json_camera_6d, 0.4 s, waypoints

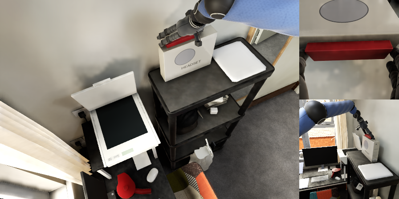R 135 -284 864, -15 -4 99, -95 29 -14, 152, tips 0 -92 176, 15 90 178, -15 91 178. Camera 1080, -10 -52 -84
{"arm": {"position": [0.135, -0.284, 0.864], "rotation": [0.279, 0.957, 0.082, -0.948, 0.288, -0.137], "gripper": 0.152, "thumb": [0.000, -0.092, 0.176], "index": [0.015, 0.090, 0.178], "middle": [-0.015, 0.091, 0.178]}}

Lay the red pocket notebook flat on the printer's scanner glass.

{"arm": {"position": [0.135, -0.286, 0.865], "rotation": [0.279, 0.957, 0.081, -0.948, 0.288, -0.137], "gripper": 0.152, "thumb": [0.000, -0.092, 0.176], "index": [0.015, 0.090, 0.178], "middle": [-0.015, 0.091, 0.178]}}
